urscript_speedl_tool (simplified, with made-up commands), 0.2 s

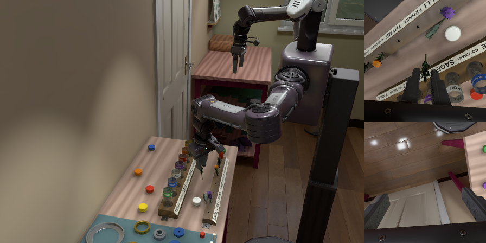R 300 546 1742, 0 100 0, -41 0 -91, 110. L 83 758 1141, 0 98 19, -80 11 -59, 15. Base. Camera 912, 0 44 90, 100 -1 0

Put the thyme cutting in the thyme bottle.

right: speedl(in_tool([-0.001, 0.002, 0.000, 0.00, 0.00, 0.00]), a=5)
right: rq_move(0)
left: speedl(in_tool([-0.018, 0.219, -0.105, -0.14, -0.05, 0.03]), a=5)
left: rq_move(223)
set_base([0.000, 0.000, 0.00])
